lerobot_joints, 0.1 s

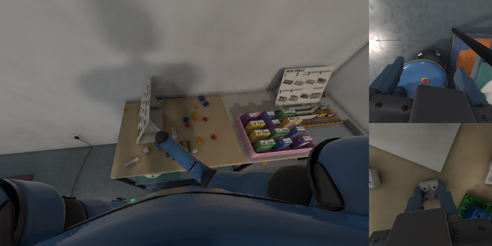R joints -42 13 84 -3 -82 11, 454 107 871, 22 13 -97, 52 -85 0, 30. L joints 80 0 47 0 -47 0, 121 452 601, 0 0 -100, 98 -18 0, 94. Torso joints 768. Base. Camera 100 -8 1681, 54 -6 -84, -11 -99 0
{"right_j1.pos": -42.1, "right_j2.pos": 12.9, "right_j3.pos": 83.7, "right_j4.pos": -2.9, "right_j5.pos": -81.8, "right_j6.pos": 10.7, "right_grip.pos": 32, "left_j1.pos": 80.2, "left_j2.pos": -0.3, "left_j3.pos": 46.8, "left_j4.pos": 0.0, "left_j5.pos": -46.6, "left_j6.pos": -0.4, "left_grip.pos": 100, "t1.pos": 768.4, "forward.pos": 0.0, "left.pos": 0.0, "turn_left.pos": 0.0}

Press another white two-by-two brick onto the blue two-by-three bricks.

{"right_j1.pos": -42.1, "right_j2.pos": 12.9, "right_j3.pos": 86.3, "right_j4.pos": -3.0, "right_j5.pos": -84.4, "right_j6.pos": 10.8, "right_grip.pos": 21, "left_j1.pos": 80.3, "left_j2.pos": -0.3, "left_j3.pos": 46.7, "left_j4.pos": 0.0, "left_j5.pos": -46.5, "left_j6.pos": -0.4, "left_grip.pos": 100, "t1.pos": 768.4, "forward.pos": 0.2, "left.pos": 0.2, "turn_left.pos": 0.0}
